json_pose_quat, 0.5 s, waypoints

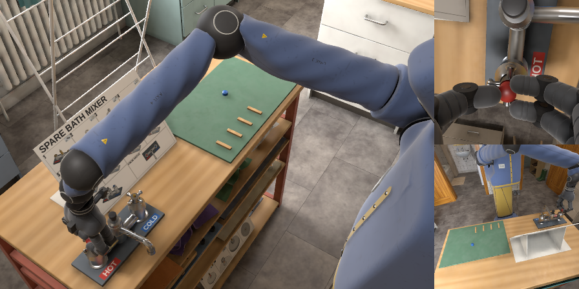R 778 316 125, 13 0 -99, -99 6 -13, 8, tips 0 -18 159, 15 13 159, -15 14 159. Base. Camera 175 694 1192, 33 -58 -74, -88 -48 -1
{"arm": {"position": [0.778, 0.316, 0.125], "rotation": [0.050, -0.683, 0.728, -0.044], "gripper": 0.008, "thumb": [0.000, -0.018, 0.159], "index": [0.015, 0.013, 0.159], "middle": [-0.015, 0.014, 0.159]}, "base": [0.000, 0.000, 0.000]}

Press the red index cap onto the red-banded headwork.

{"arm": {"position": [0.778, 0.315, 0.124], "rotation": [0.046, -0.683, 0.728, -0.039], "gripper": 0.006, "thumb": [0.000, -0.017, 0.158]}}
